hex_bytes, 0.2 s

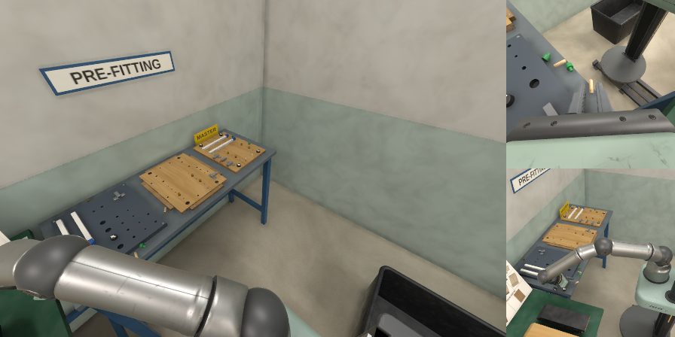R -497 655 249, 75 64 18, 23 -1 -97, 17. Base. Camera 673, 0 63 77, 100 0 0

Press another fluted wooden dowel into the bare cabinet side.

7E2802844800800800D86800800800
